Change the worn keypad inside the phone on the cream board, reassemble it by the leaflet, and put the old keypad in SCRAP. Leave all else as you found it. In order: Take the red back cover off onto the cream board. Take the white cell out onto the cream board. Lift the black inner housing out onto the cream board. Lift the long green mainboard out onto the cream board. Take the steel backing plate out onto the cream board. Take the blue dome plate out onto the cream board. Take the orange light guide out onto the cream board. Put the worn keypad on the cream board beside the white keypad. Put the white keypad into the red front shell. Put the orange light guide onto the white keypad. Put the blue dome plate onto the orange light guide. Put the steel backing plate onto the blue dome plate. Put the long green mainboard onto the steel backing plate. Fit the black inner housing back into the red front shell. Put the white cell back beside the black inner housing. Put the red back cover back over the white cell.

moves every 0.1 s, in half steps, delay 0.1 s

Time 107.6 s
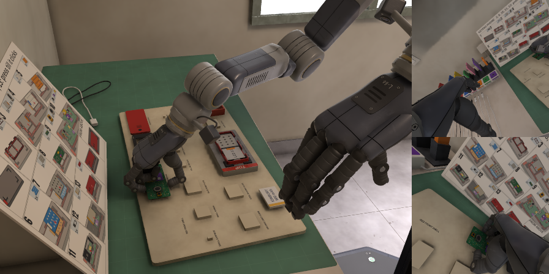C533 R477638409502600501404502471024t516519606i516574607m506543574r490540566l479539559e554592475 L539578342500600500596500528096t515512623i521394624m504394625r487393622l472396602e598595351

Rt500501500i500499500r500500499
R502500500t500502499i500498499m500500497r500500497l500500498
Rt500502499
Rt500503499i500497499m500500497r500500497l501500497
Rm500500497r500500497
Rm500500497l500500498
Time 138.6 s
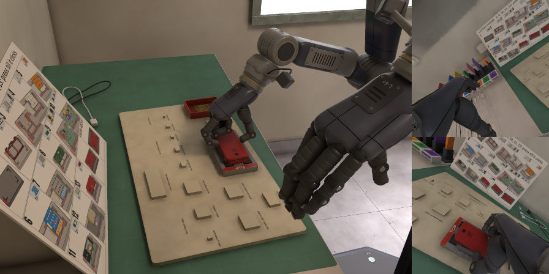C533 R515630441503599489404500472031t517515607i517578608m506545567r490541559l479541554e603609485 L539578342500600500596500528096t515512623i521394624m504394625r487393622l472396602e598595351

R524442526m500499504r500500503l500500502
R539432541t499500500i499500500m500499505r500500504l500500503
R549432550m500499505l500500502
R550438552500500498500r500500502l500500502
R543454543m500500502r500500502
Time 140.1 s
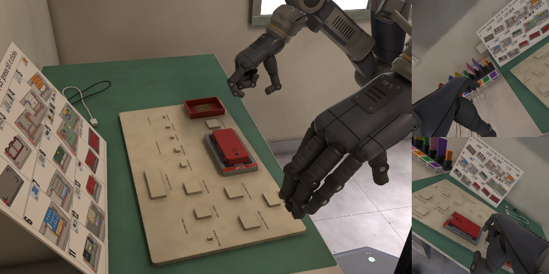C533 R528609455504599488404501472031t516515607i516578608m506543574r490540566l478539560e607609483 L539578342500600500596500528096t515512623i521394624m504394625r487393622l472396602e598595351

hold
hold
hold
hold
hold
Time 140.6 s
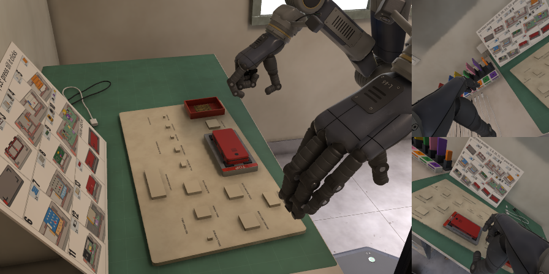C533 R528609455504599488404501472031t516515607i516578608m506543574r490540566l478539560e607609483 L539578342500600500596500528096t515512623i521394624m504394625r487393622l472396602e598595351

done
